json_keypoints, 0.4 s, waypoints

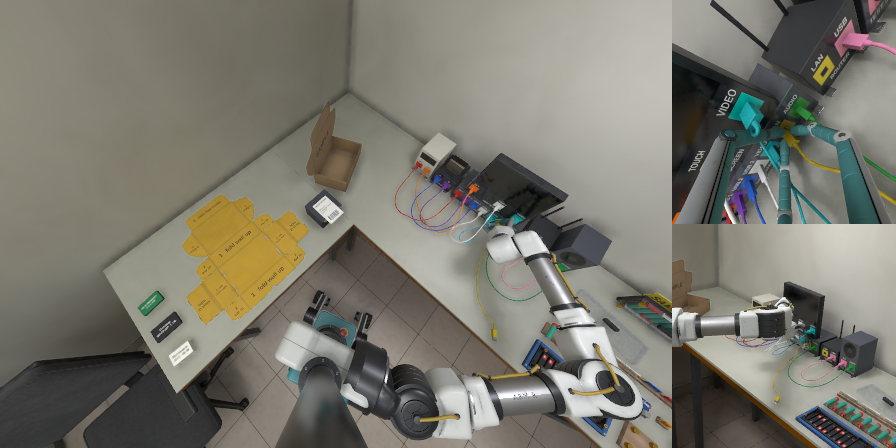R 765 -464 51, 73 -26 -63, -60 18 -78, 11, tips 0 -5 198, 11 11 199, -12 9 200. Base. Camera 156 18 933, 34 16 -93, 42 -91 0
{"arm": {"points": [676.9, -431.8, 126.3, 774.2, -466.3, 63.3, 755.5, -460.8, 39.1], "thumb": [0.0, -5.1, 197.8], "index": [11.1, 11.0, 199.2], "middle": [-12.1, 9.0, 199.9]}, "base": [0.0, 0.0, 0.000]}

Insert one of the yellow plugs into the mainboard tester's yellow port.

{"arm": {"points": [684.9, -438.1, 126.3, 779.1, -471.7, 59.3, 767.2, -468.1, 43.6], "thumb": [0.0, -4.4, 197.5], "index": [1.7, 1.0, 196.7], "middle": [0.2, 0.1, 196.2]}, "base": [0.1, 0.0, 0.000]}
